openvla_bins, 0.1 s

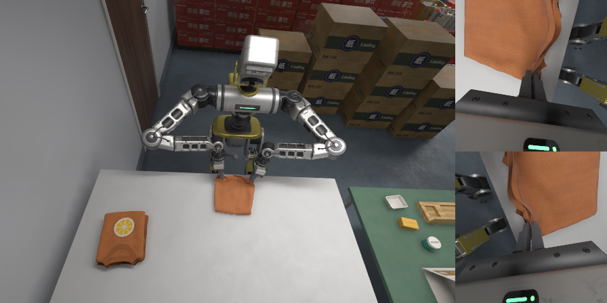R -30 125 1223, 10 79 61, -4 62 -79, 5. L 126 146 1228, -32 74 59, 3 -62 79, 3. Base. Camera 1892, 10 -61 -78

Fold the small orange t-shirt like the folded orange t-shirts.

129 125 119 129 128 127 4 128 125 120 130 129 127 1 128 128 128
